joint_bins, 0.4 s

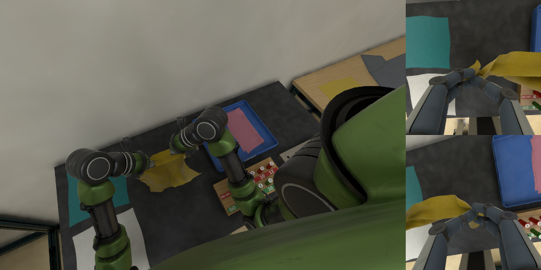R joints -13 -8 144 35 -105 125, 386 -95 243, 23 0 -97, -13 -99 -3, 0, tips 0 -2 140, 12 6 144, -12 4 143. L joints -19 -4 141 38 -111 118, 385 63 242, 24 0 -97, -14 -99 -3, 0, tips 0 3 141, 12 -6 143, -12 -6 144. Torso joints 732. Base. Camera 92 -29 861, 45 -22 -86, -43 -90 0

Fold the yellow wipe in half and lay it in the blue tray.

127 127 128 128 129 128 0 128 129 128 128 128 128 128 127 128 128 127 129 128 128 128 0 128 128 128 128 128 128 128 128 128 128 128 128 128
